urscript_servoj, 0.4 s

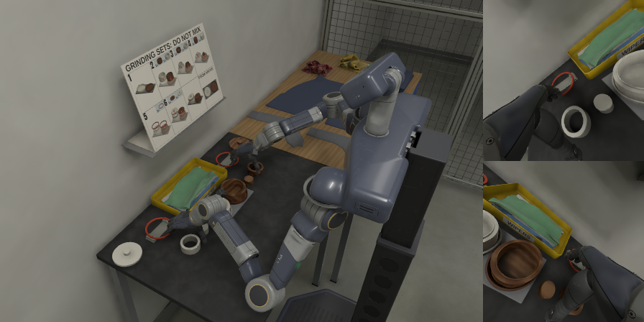R joints 47 75 -100 101 39 -65 66, 531 -162 90, 0 0 -100, 100 0 0, 96, tips 16 -17 120, 21 107 124, 4 111 122, -13 111 119, -27 104 102. L joints 58 40 -71 98 26 -74 22, 532 243 70, 0 0 -100, -100 0 0, 96, tips 15 17 120, 21 -111 121, 4 -111 123, -12 -112 119, -28 -108 99. Torso joints 604. Base. Camera -92 982 1170, 38 -68 -63, -87 -49 1
servoj([0.8144, 1.3016, -1.7518, 1.7567, 0.6762, -1.1337, 1.1583]) # right
rq_move(0) # right
set_thumb([0.016, -0.017, 0.120]) # right
set_index([0.021, 0.107, 0.124]) # right
set_middle([0.004, 0.111, 0.122]) # right
set_ring([-0.013, 0.111, 0.119]) # right
set_little([-0.027, 0.104, 0.102]) # right
servoj([1.0139, 0.6926, -1.2442, 1.7152, 0.4513, -1.2883, 0.3908]) # left
rq_move(0) # left
set_thumb([0.015, 0.017, 0.120]) # left
set_index([0.021, -0.111, 0.121]) # left
set_middle([0.004, -0.111, 0.123]) # left
set_ring([-0.012, -0.112, 0.119]) # left
set_little([-0.028, -0.108, 0.099]) # left
set_torso([0.604])
set_base([0.000, 0.000, 0.0000])

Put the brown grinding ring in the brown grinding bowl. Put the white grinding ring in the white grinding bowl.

servoj([0.9609, 1.3241, -1.7786, 1.7662, 0.7225, -1.0393, 1.0510]) # right
set_index([0.021, 0.111, 0.121]) # right
set_little([-0.028, 0.107, 0.101]) # right
servoj([1.0130, 0.6941, -1.2434, 1.7158, 0.4520, -1.2903, 0.3915]) # left
set_thumb([0.015, 0.018, 0.120]) # left
set_middle([0.004, -0.112, 0.123]) # left
set_little([-0.028, -0.109, 0.099]) # left
set_torso([0.603])
set_base([0.000, 0.000, -0.0001])
